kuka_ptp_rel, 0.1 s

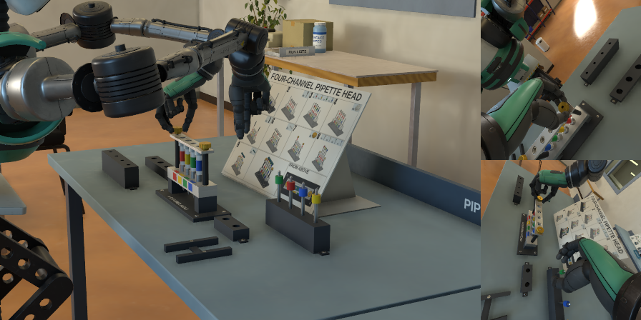R joints 122 71 -104 108 116 -62 -26, 485 -219 218, 0 1 -100, 51 86 1, 37, tips 15 20 125, 24 73 126, 6 72 125, -10 40 66, -21 39 59. L joints 113 15 -107 69 128 -115 -148, 469 80 168, 0 -1 -100, 93 -37 0, 17, tips 15 -31 124, 24 -63 125, 7 -63 125, -10 -43 56, -22 -42 51. Torso joints 230. Base. Camera -206 -1621 548, 43 87 -24, 90 -44 0

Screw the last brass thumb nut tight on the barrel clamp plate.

R: PTP_REL {A1 0.00, A2 0.10, A3 0.01, A4 0.01, A5 0.04, A6 -0.03, A7 -0.09}
L: PTP_REL {A1 -0.03, A2 -0.30, A3 -0.02, A4 -0.27, A5 -0.04, A6 -0.30, A7 -0.10}
L: GRIP(1.8)
